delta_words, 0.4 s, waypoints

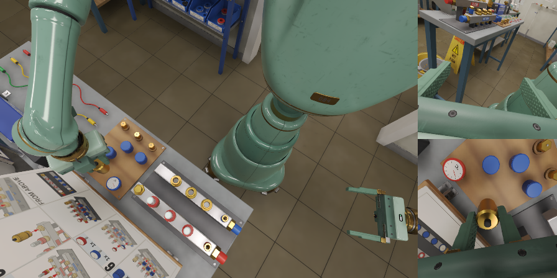R -265 559 152, -1 100 -1, 85 1 52, 33. L 451 619 41, -96 21 19, 18 -6 98, 110. Base. Camera 673, 5 92 38, 100 -6 0

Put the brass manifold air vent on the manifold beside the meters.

R right 36 up 21 away 1 ccw 49 close 33 L right 0
